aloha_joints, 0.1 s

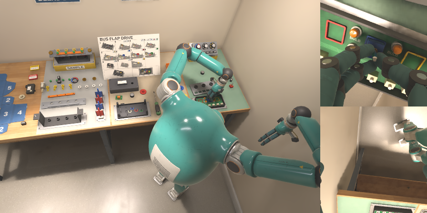R joints 2 132 20 126 -49 75 62, 290 -301 245, 0 0 -100, -93 36 0, 126, tips 0 -75 146, 12 74 147, -12 74 147. L joints 88 52 -81 106 -84 84 55, 390 132 50, -16 4 -99, 95 -28 -16, 0, tips 0 8 145, 12 -7 147, -12 -2 146. Torso joints 485. Base. Camera -530 -185 1217, 43 35 -83, 72 -68 8
[1.528, 0.904, -1.417, 1.851, -1.462, 1.471, 0.955, 0.00, 0.000, 0.008, 0.145, 0.012, -0.007, 0.147, -0.012, -0.002, 0.146, 0.040, 2.310, 0.344, 2.206, -0.852, 1.304, 1.084, 1.00, 0.000, -0.075, 0.146, 0.012, 0.074, 0.147, -0.012, 0.074, 0.147, 0.485, 0.000, 0.000, 0.000]

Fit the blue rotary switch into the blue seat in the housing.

[1.532, 0.918, -1.429, 1.927, -1.534, 1.446, 1.028, 0.00, 0.000, 0.003, 0.143, 0.012, 0.000, 0.144, -0.012, -0.001, 0.145, 0.039, 2.311, 0.345, 2.205, -0.851, 1.304, 1.084, 1.00, 0.000, -0.075, 0.146, 0.012, 0.074, 0.147, -0.012, 0.074, 0.147, 0.485, 0.000, 0.000, 0.000]
